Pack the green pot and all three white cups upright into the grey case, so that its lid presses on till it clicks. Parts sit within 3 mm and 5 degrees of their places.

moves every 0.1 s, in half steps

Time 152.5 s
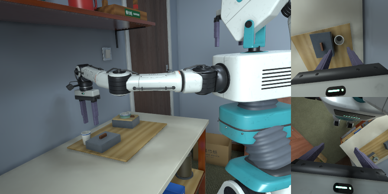C513 R611504518500600500403500475128e680464503 L427589490501600500414501551062e478531436

L470502458498502501500
L484502480
hold
hold
hold
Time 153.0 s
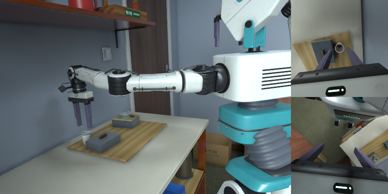C513 R611504518500600500403500475128e680464502 L423590484501600500415501552062e478531435

hold
L500518500
L500536500
L500540500
L500532500
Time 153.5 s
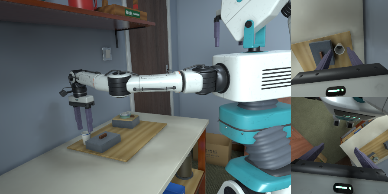C513 R611504518500600500403500475128e680464502 L423596484500600500414501552062e478532434

L500518500
hold
hold
L500500500500500500474
hold
hold
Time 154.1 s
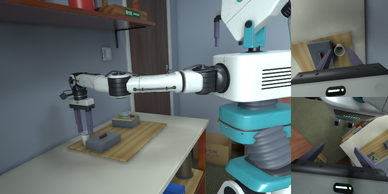C513 R611504518500600500403500475128e680464502 L423598484500600500414501552052e478533434

hold
hold
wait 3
L501480502
L507460509e501488502
L526452533e500486510
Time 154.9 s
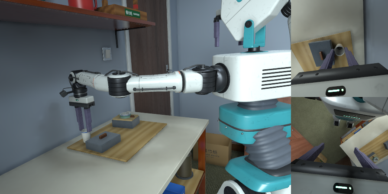C513 R611504518500600500403500475128e680464503 L423594485500600500414500552044e478532434

Re501500502 L543452558e500484520
L555458574
L561464582
L562472583
L564474585
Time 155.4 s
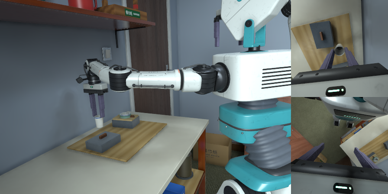C513 R611504518500600500403500475128e680464503 L437584503500600500414500552044e479528443

L562474583
L562474583
L564474585e516478559
L564476585
L561476582
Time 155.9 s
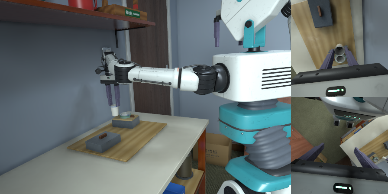C513 R611504518500600500403500475128e680464503 L454577526500600499414500552044e482523460

L557486577
L544502560
L529516541
L513514520
hold
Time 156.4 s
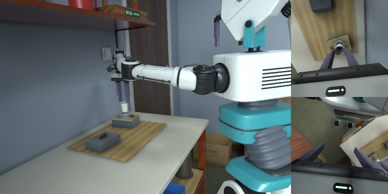C513 R611504518500600500403500475128e680464503 L466576543500600499414501552044e487523472

hold
L499516498
L499534498
L499546498
L500550500
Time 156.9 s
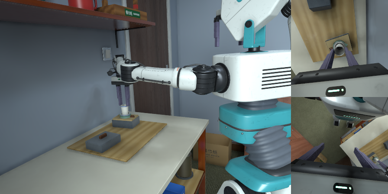C513 R611504518500600500403500475128e680464503 L466583543500600500414501552044e486526471

L502546499
L500538500
L500528500e499502498
L500522500500500500514
L500510500
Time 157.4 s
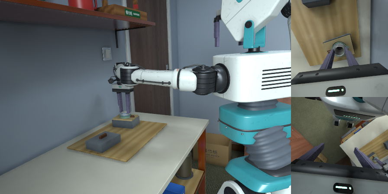C513 R611504518500600500403500475128e680464503 L466593543500600500414501552044e485529470

hold
L500500500
hold
hold
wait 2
L499482498500500500464
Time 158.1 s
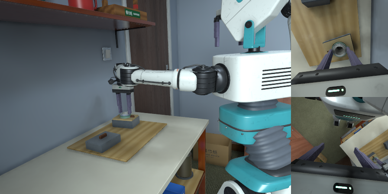C513 R611504518500600500403500475128e680464503 L466593543500600500414501552058e485529470

L497464492
L488468461
L479482430
L472494413
L471502408
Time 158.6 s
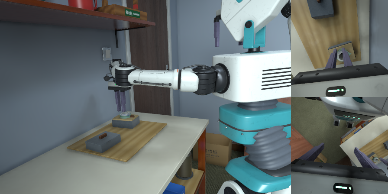C513 R611504518500600500403500475128e680464503 L462587529500600500414500552022e481528457

L471504408
L471504408499502498500
L471504408
L471504408
L471504408500500500500
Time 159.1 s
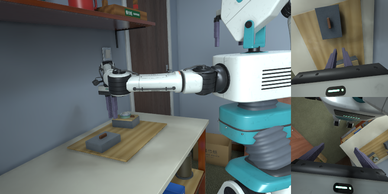C513 R611504518500600500403500475128e680464503 L454588504500600500415500552022e478532433

L471506408
L471506411
L473504417
L478502433
L484502454
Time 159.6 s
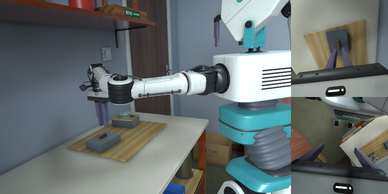C513 R611504518500600500403500475128e680464503 L447589482500600501415500552022e482535415

L493502478498502501500
L498500494
hold
L500500500
L500504500499500498497
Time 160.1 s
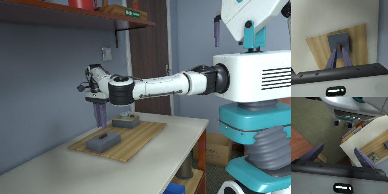C513 R611504518500600500403500475128e680464503 L446589477500600500415500553022e483535413

L500516500
L500530500
L500542500501498502497
L500546500
L500540500
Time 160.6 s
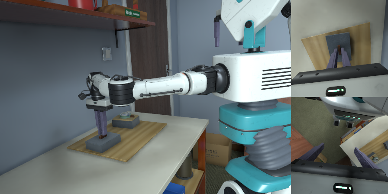C513 R611504518500600500403500475128e680464503 L446599477500600500415500553016e483535412

L500530500
L500516500
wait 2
L500500500500500500497
hold
L500500500500500500496
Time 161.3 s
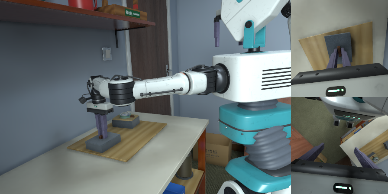C513 R611504518500600500403500475128e680464503 L446602477500600500415500553016e483535412

hold
hold
L500500500500500500497
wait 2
L500500500500500500496
L500500500500500500509
hold
L500500500500500500497
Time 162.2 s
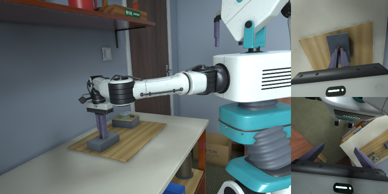C513 R611504518500600500403500475128e680464503 L446602477500600500415500553010e483535412

hold
hold
L500500500500500500509
hold
L500500500500500500497
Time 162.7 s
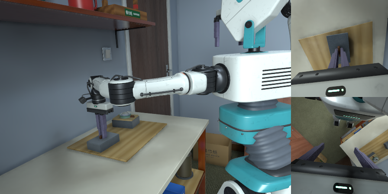C513 R611504518500600500403500475128e680464503 L446602477500600500415500553010e483535412

hold
hold
L501482502500502500509
L503464508500508500500
L509452528500526500497
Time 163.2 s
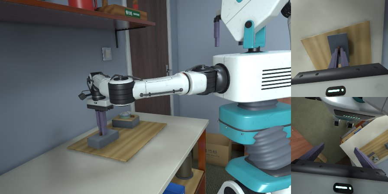C513 R611504518500600500403500475128e680464503 L446597479500600500418500557009e483535412

L518450552500542500500
L523456568500550500500
L526462579500554500500
L527466583500556500500e488486573
L527470583500556500500e492482575
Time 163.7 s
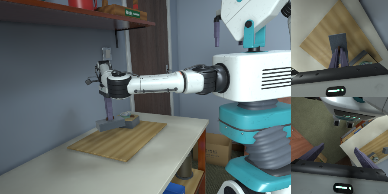C513 R611504518500600500403500475128e680464503 L453586499500600500456500590008e479532428

L528472582500554500500e497478574
L528472582500554500500
L528472585501554502500
L528474585501554502500
L528478582500554500500
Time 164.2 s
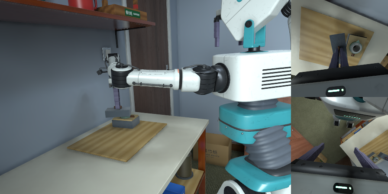C513 R611504518500600500403500475128e680464503 L461578523500600500508500600007e479527450

L526484576500552500500
L518500559503542500500
L512512539503528500500
L506512518501514502500
hold
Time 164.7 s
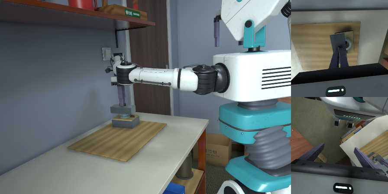C513 R611504518500600500403500475128e680464503 L465579534500600500536500593006e483526463

hold
hold
L504502518
L507506535e513492536
L509520541e515496539
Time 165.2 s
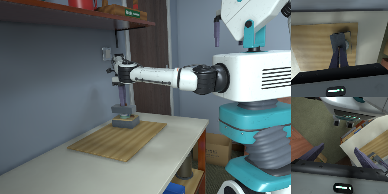C513 R611504518500600500403500475128e680464503 L466580539500600500536500593006e484525466

L505530536
L503534520
L501530507
L498534501
L498540501499500498516
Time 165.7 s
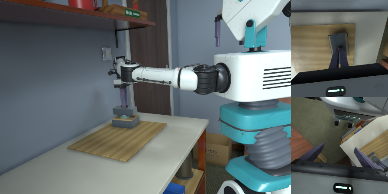C513 R612504517499600500403500475128e680464503 L467585543500600501536499593007e486526471

L498540501
hold
L499520498
hold
hold
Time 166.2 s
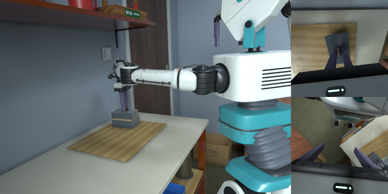C513 R611504518500600500403500475128e680464503 L467589543500600500536500593022e485528471

L500496500
hold
hold
L500500497
L499500496
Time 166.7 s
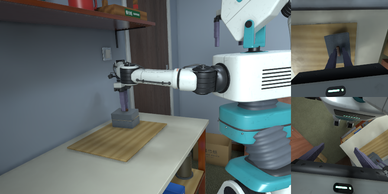C513 R611504518500600500403500475128e680464503 L467589543500600500536500593022e485528470

L498502497
L498502497
L499502496
L499502496
hold
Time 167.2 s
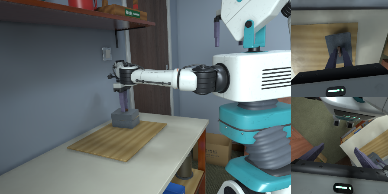C513 R611504518500600500403500475128e680464503 L466589542500600500536500593022e485528469

L500500500
L501500504
L503500508
L502500506
hold
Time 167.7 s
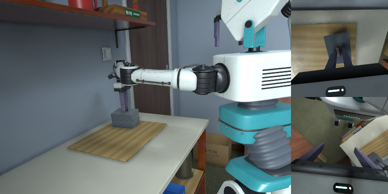C513 R611504518500600500403500475128e680464503 L466589543500600500536500593022e485528470

L500500500
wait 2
L501500502
L502498503
L502498506
L502500506
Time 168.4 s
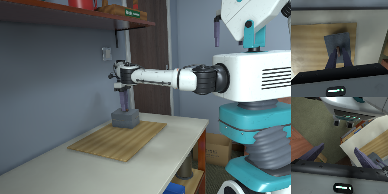C513 R611504518500600500403500475128e680464503 L467589544500600500536500593022e486528471

hold
L501500502
L501500502
hold
L498500497
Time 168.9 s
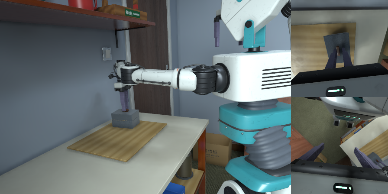C513 R611504518500600500403500475128e680464503 L467589544500600500536500593022e486528472

L497500492
L497500492
hold
hold
hold
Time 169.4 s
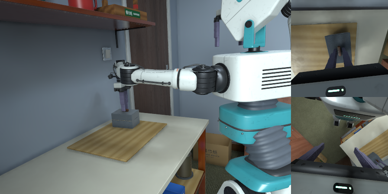C513 R611504518500600500403500475128e680464503 L467589543500600500536500593022e485528470

L500508500
L500516500
L500520500
L500518500
L500522500
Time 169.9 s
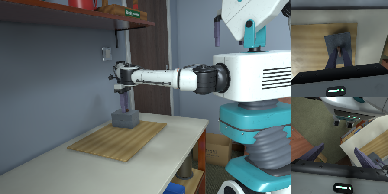C513 R612504517500600500403500475128e680464503 L467591543500600501536500593022e485529470

L500526500
L500528500
L500532500
hold
L500528500
L500508500
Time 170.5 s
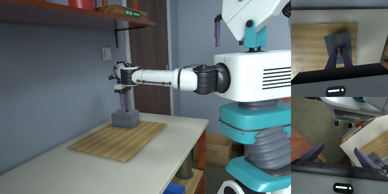C513 R612504517500600500403500475128e680464503 L467591543500600500536500593023e485529471

L500490500
L500486500
L502488499
L500496500
hold
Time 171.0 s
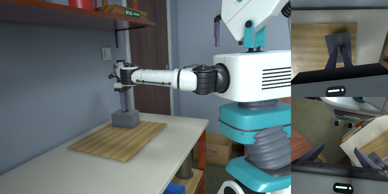C513 R611504518500600500403500475128e680464503 L467589543500600500536500593022e485529470

L500498500500502500540
L500482500500502500540
L500460500500500500540e504476505
L504436499500500500540
L511420494500500500540
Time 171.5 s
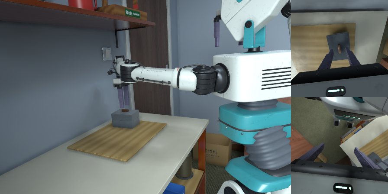C513 R611504518500600500403500475128e680464503 L467581543500600500537500593062e486524471

L526422482500500500540
L545432470498500501540
L559454459498500501540
L565476457499500498540
L556492461499500498540
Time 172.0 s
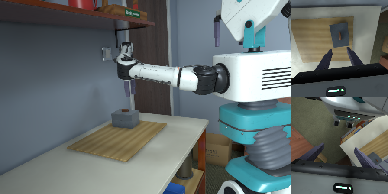C513 R611504518500600500403500475128e680464503 L480565534499600500537500593062e483521463

L541500471499500498540
L522502486499500498540
L506502495499500498540
L502502499
hold
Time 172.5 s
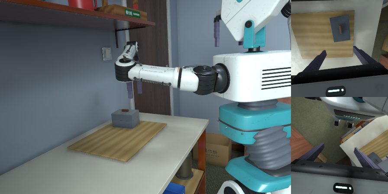C513 R611504518500600500403500475128e680464503 L485565530499600500537500593115e482522459

hold
hold
hold
hold
hold
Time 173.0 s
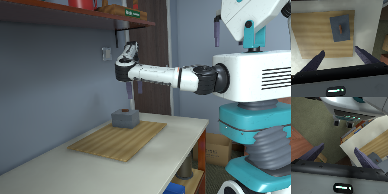C513 R611504518500600500403500475128e680464503 L485565530500600500537500593128e482522459

hold
hold
hold
hold
hold
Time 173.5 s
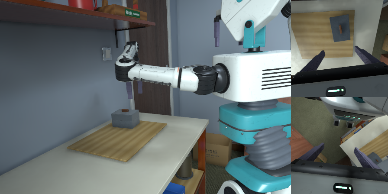C513 R611504518500600500403500475128e680464503 L485565530500600500537500593128e482522459

done
